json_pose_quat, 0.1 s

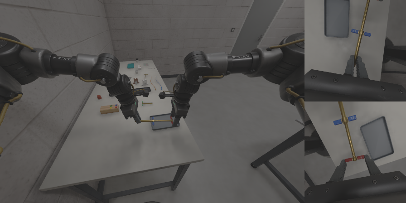R 487 -112 977, 1 12 -99, 100 0 1, 53. L 485 68 979, 0 -27 -96, -100 -1 0, 9. Base. Camera 136 -1 1376, 78 0 -62, -1 -100 0
{"right": {"position": [0.487, -0.112, 0.977], "rotation": [0.040, -0.704, -0.707, -0.044], "gripper": 0.053}, "left": {"position": [0.485, 0.068, 0.979], "rotation": [0.099, 0.704, -0.697, 0.097], "gripper": 0.009}, "base": [0.000, 0.000, 0.000]}

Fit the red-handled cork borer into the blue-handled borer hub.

{"right": {"position": [0.486, -0.089, 0.978], "gripper": 0.043}, "left": {"position": [0.485, 0.068, 0.980], "gripper": 0.000}}
